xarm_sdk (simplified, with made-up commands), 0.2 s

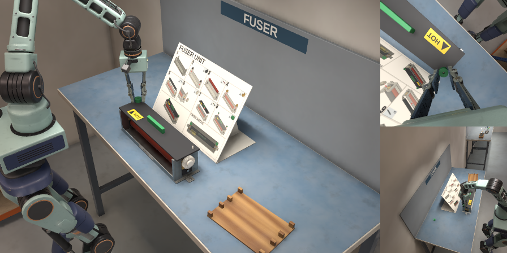R 417 -40 132, 0 1 -100, -83 56 0, 26. Base. Camera -201 -1255 1013, 46 65 -61, 81 -59 -2
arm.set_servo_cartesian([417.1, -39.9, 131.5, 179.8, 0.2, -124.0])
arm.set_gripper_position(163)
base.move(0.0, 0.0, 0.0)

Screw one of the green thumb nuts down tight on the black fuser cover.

arm.set_servo_cartesian([416.2, -40.6, 131.6, 179.9, -0.3, -151.4])
arm.set_gripper_position(126)
base.move(0.1, 0.0, 0.0)
